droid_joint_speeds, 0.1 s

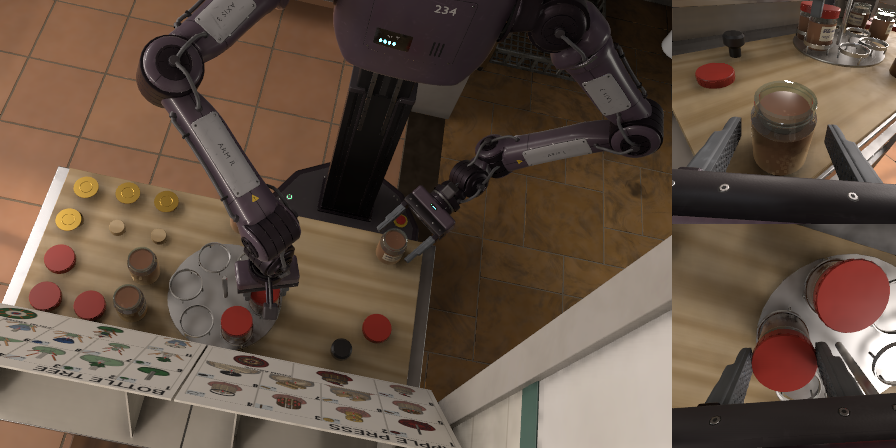R joints 85 31 -109 83 -68 -1 122, 514 -164 983, 0 0 -100, 34 -94 0, 58. L joints 18 56 -103 108 48 0 -144, 327 82 933, 72 -61 -34, -65 -76 0, 79. Torso joints 902. Base. Camera 953 -112 2227, -44 4 -90, -17 98 13

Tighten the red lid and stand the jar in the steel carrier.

[-0.07, -0.02, -0.02, -0.06, 0.06, -0.03, -0.03, 0.59, 0.02, -0.07, 0.03, -0.09, -0.04, -0.02, 0.04, 0.28, 0.000, 0.000, 0.000, 0.00]
